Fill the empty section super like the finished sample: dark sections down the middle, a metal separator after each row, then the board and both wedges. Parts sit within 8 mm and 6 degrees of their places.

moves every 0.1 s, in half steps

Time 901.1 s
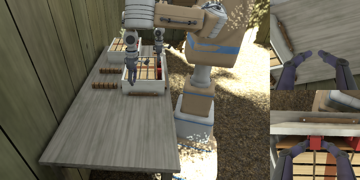C536 R537652545501600500490500400024t500480646i500521646e553550584 L492624438500600501471501404014t500515646i500485646e503531391

Rt500493500i500506500
hold
hold
R503494501
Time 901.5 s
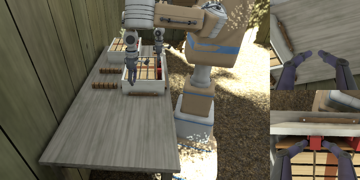C536 R537652545501600500490500400036t500474646i500526647e553550584 L492624438500600501471501404014t500515646i500485646e503531391

R503476501
R503452501
R503430501
R503412501
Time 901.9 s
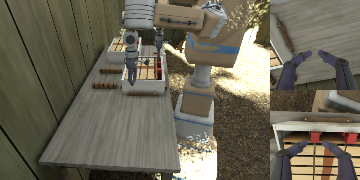C536 R537641545500600500490500400036t500473646i500526647e554543586 L492624438500600501471501404014t500515646i500485646e503531391

R504408503
R504412503e515434506
R503430501e513446502
R503452501e509466500
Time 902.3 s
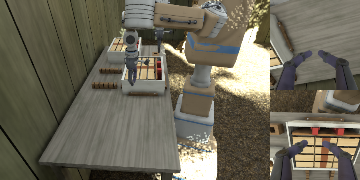C536 R537625545500600500490500400036t500473646i500526647e557530587 L492624438500600501471501404014t500515646i500485646e503531391

R503476501
R501490502
hold
R503498501
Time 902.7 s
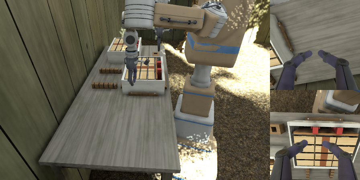C536 R537623545501600500490500400036t500473646i500526647e558528587 L492624438500600501471501404014t500515646i500485646e503531391

hold
hold
hold
hold
